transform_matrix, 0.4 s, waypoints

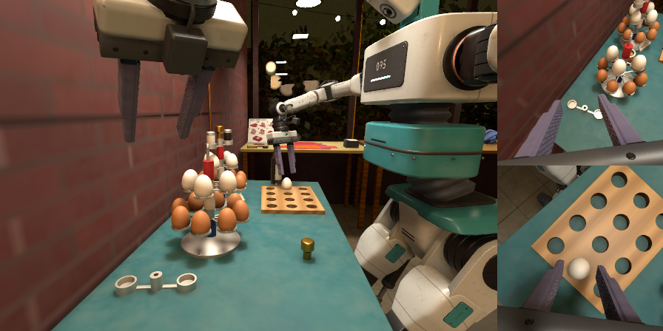R 328 -355 90, -14 22 -97, 85 53 0, 53. L 608 347 316, 38 -60 -71, -84 -54 0, 59. Base. Camera 483 698 339, 1 -98 -21, -100 0 -1
right matrix: -0.515 0.846 -0.135 0.328 0.817 0.533 0.218 -0.355 0.257 0.002 -0.966 0.090; gripper: 0.053
left matrix: 0.383 -0.843 0.377 0.608 -0.595 -0.537 -0.598 0.347 0.707 0.004 -0.707 0.316; gripper: 0.059
base: 0.000 0.000 0.000

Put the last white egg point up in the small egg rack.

right matrix: -0.517 0.845 -0.138 0.329 0.817 0.535 0.214 -0.356 0.255 -0.002 -0.967 0.032
left matrix: 0.383 -0.843 0.377 0.608 -0.595 -0.537 -0.597 0.347 0.706 0.004 -0.708 0.316
